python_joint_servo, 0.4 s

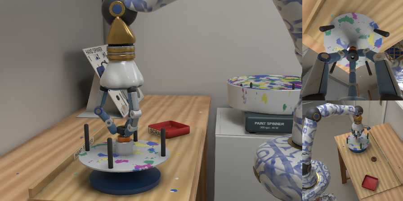R joints -42 34 -38 87 22 67 171, 542 142 130, 0 1 -100, -99 -15 0, 25, tips 0 -21 146, 18 10 145, -18 10 145. Torso joints 515. Camera 436 918 351, 6 -98 -20, -100 -5 -2
arm.servo_j([-0.734, 0.592, -0.661, 1.516, 0.390, 1.168, 2.991])
arm.gripper.move(0.025)
arm.move_thumb(0.000, -0.021, 0.146)
arm.move_index(0.018, 0.010, 0.145)
arm.move_middle(-0.018, 0.010, 0.145)
torso.move(0.515)

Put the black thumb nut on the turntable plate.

arm.servo_j([-0.697, 0.579, -0.603, 1.517, 0.352, 1.158, 2.759])
arm.gripper.move(0.029)
arm.move_thumb(0.000, -0.024, 0.146)
arm.move_index(0.020, 0.011, 0.146)
arm.move_middle(-0.019, 0.011, 0.146)
